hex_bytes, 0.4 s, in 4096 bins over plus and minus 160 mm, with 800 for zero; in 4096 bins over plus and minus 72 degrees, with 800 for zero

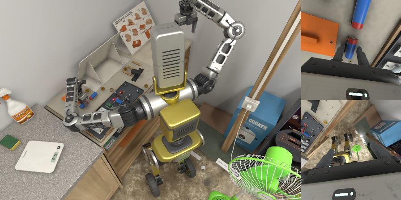R 156 650 987, 0 100 0, 90 0 43, 110. L -520 1053 823, 0 100 0, 83 0 -56, 38. Base. Camera 1088, -4 78 62, 100 6 0

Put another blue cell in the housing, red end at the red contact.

8008008008008008000007FD80081E800800800FFF800800800
